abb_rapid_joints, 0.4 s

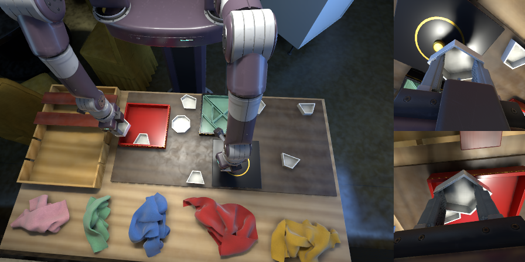R joints 2 33 50 86 1 10 -98, 395 -197 896, 1 0 -100, -100 -10 -1, 48. L joints 6 68 -1 87 -1 25 17, 515 240 896, 0 1 -100, 38 -92 -1, 48. Torso joints 839. Base. Camera 664 157 1645, -34 -5 -94, -7 100 -3
T_ROB_R: MoveAbsJ [1.6,32.9,50.3,86.3,1.4,10.0,-98.4], vmax, fine, tool0;
T_ROB_R: g_MoveTo 48.1;
T_ROB_L: MoveAbsJ [6.3,68.3,-0.9,87.3,-0.9,25.1,16.9], vmax, fine, tool0;
T_ROB_L: g_MoveTo 48.0;
Set_torso [838.9];
Set_base [0.0,0.0,0.0];

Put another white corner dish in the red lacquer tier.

T_ROB_R: MoveAbsJ [18.0,28.1,55.8,95.6,-5.6,0.8,-140.1], vmax, fine, tool0;
T_ROB_R: g_MoveTo 54.3;
T_ROB_L: MoveAbsJ [-9.2,63.0,3.1,96.1,-0.5,17.7,6.0], vmax, fine, tool0;
T_ROB_L: g_MoveTo 54.0;
Set_base [0.0,-0.1,0.0];
